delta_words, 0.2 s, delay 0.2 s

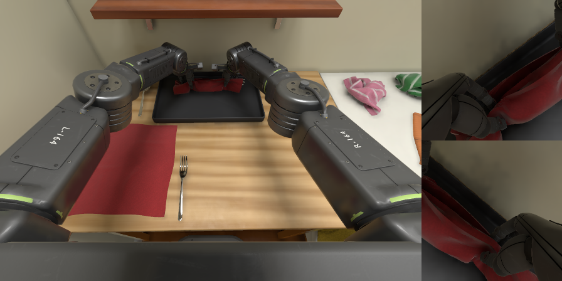R 65 511 608, -7 100 -6, -3 6 100, 0, tips 17 38 103, 22 50 106, 3 49 105, -11 45 103, -23 44 92. L -82 511 606, 14 99 -7, 0 -7 -100, 4, tips 15 -29 105, 18 -45 105, 4 -46 104, -10 -46 102, -23 -44 92. Base. Head 0 57. Camera 1391, 0 84 54, 100 0 0

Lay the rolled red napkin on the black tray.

R away 3 tipaway 1t497502499i496493497m500498499r500503499l500505500 L down 1 away 2 tipaway 0 close 4t498496498i500498500m500497500r500498500l500495500 B500500500
